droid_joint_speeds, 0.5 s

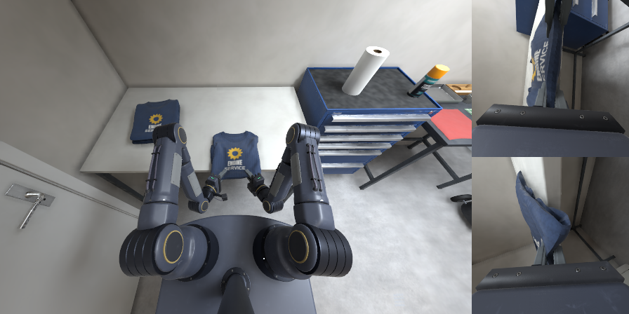R joints 4 85 -7 125 -27 -94 -107, 425 -60 831, 84 46 -30, -34 0 -94, 10. L joints 3 85 -8 125 -26 -94 -106, 425 61 830, 84 -46 -30, -34 0 -94, 11. Torso joints 587. Base. Head 0 57. Camera 43 0 1587, 54 0 -84, 0 -100 0

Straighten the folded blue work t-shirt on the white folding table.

[-0.02, -0.07, 0.02, 0.06, 0.03, 0.05, 0.01, 0.95, -0.02, -0.07, 0.02, 0.07, 0.04, 0.05, 0.02, 0.95, 0.000, 0.000, 0.000, 0.000, 0.00, 0.00]
